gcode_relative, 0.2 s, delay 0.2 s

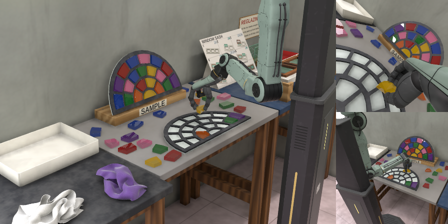R 446 -168 80, 0 0 -100, 99 11 0, 29, tips 20 31 148, 30 79 150, 8 79 150, -13 51 68. Base. Camera -512 1706 927, 48 -79 -39, -85 -52 1

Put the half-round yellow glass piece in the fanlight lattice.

G91 G1 X0.0 Y0.0 Z0.0 A0.0 B0.0 C0.0 S14.2
M100 (base) -44.6 0.0 0.1
